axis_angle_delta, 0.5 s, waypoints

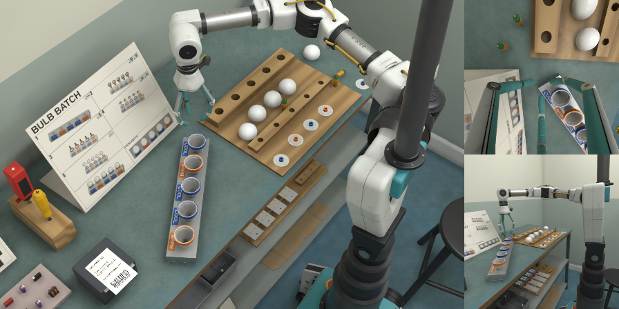R 633 -33 103, -1 0 -100, -85 53 1, 40, tips 0 -25 200, 23 14 199, -23 13 200. Base. Camera -160 900 1488, 35 -50 -79, -82 -57 0

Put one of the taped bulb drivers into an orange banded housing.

position: 9.4 -8.7 -0.8; rotation: -0.01 -0.03 1.00 13.0; gripper: 1.1; thumb: 0.0 1.6 -0.3; index: -1.5 -0.8 -0.3; middle: 1.6 -0.8 -0.3
base: 0.0 0.0 0.0
